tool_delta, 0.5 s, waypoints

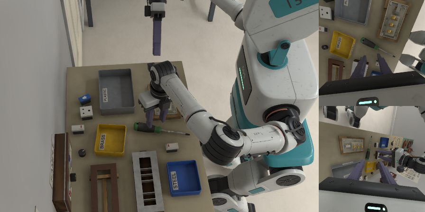R 45 995 977, 2 74 -68, 2 -68 -74, 56. L 49 1128 770, -4 100 1, 87 3 49, 42. Base. Camera 1243, 4 80 59, 100 -5 0

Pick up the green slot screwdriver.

R498504500495500500500 L517526531501502401500 B499500500
